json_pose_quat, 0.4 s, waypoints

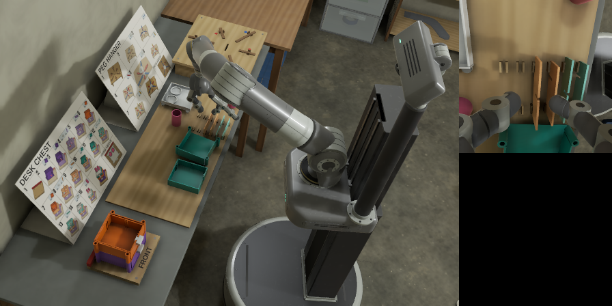R 439 -353 91, -15 5 -99, -95 27 16, 31, tips 0 -29 176, 30 122 159, 0 26 178, -30 124 157. Base. Camera 458 1107 1608, -6 -63 -77, -100 -3 9
{"arm": {"position": [0.439, -0.353, 0.091], "rotation": [0.045, 0.602, -0.795, -0.067], "gripper": 0.031, "thumb": [0.000, -0.029, 0.176], "index": [0.030, 0.122, 0.159], "middle": [0.000, 0.026, 0.178], "ring": [-0.030, 0.124, 0.157]}, "base": [0.000, 0.000, 0.000]}

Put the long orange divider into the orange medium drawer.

{"arm": {"position": [0.439, -0.353, 0.081], "rotation": [0.045, 0.601, -0.795, -0.064], "index": [0.030, 0.126, 0.156]}}
